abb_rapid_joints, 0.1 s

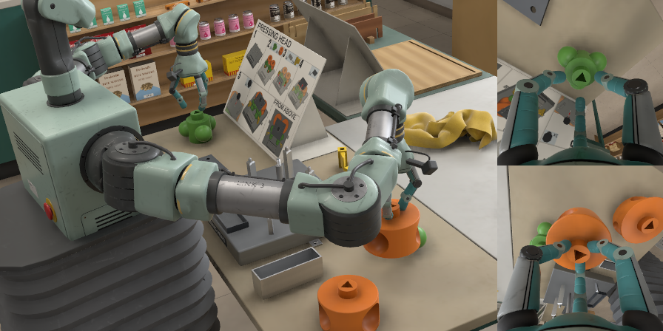R joints 80 56 -67 100 -142 133 11, 487 -348 164, 0 0 -100, -95 31 0, 28, tips 0 -24 146, 18 10 146, -19 11 146. L joints 73 60 -62 77 -145 125 118, 517 484 116, 0 0 -100, -85 53 0, 51, tips 0 34 147, 29 -17 147, -29 -16 147. Torso joints 355. Base. Camera -327 -1272 950, 43 77 -48, 83 -54 -12
T_ROB_R: MoveAbsJ [79.9,56.4,-67.0,100.2,-142.2,133.1,11.3], vmax, fine, tool0;
T_ROB_R: g_MoveTo 28.4;
T_ROB_R: Set_thumb [0.0,-23.7,145.9];
T_ROB_R: Set_index [17.5,10.4,145.6];
T_ROB_R: Set_middle [-19.4,11.5,146.2];
T_ROB_L: MoveAbsJ [72.5,60.2,-62.1,77.0,-145.2,124.8,118.0], vmax, fine, tool0;
T_ROB_L: g_MoveTo 50.8;
T_ROB_L: Set_thumb [0.0,33.8,147.0];
T_ROB_L: Set_index [28.7,-16.6,146.9];
T_ROB_L: Set_middle [-29.0,-16.4,146.9];
Set_torso [355.2];
Set_base [0.0,0.0,0.0];

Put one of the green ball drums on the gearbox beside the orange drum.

T_ROB_R: MoveAbsJ [87.4,49.1,-71.3,101.3,-139.2,135.7,12.9], vmax, fine, tool0;
T_ROB_R: g_MoveTo 13.8;
T_ROB_R: Set_thumb [0.0,9.1,125.9];
T_ROB_R: Set_index [-19.4,-11.5,114.7];
T_ROB_R: Set_middle [19.4,-12.5,113.3];
T_ROB_L: MoveAbsJ [72.1,60.1,-62.0,76.9,-145.0,124.3,118.2], vmax, fine, tool0;
T_ROB_L: g_MoveTo 51.0;
T_ROB_L: Set_thumb [0.0,33.8,147.1];
T_ROB_L: Set_index [29.0,-16.7,147.0];
T_ROB_L: Set_middle [-29.3,-16.5,147.0];
Set_torso [357.9];
Set_base [0.1,0.0,0.0];
